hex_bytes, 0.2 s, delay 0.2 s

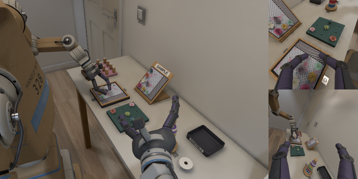R 53 345 377, -3 7 100, 90 -43 6, 126, tips 0 -74 146, 0 74 147. L -114 650 852, 62 73 -27, -41 1 -91, 29, tips 0 24 146, 0 -22 146. Base. Camera 718, 3 60 80, 100 -5 0

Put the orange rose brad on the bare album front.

8008008008008008000008008008008008008008C996E89D93F7DF6B2B6B800800800800800800800800800
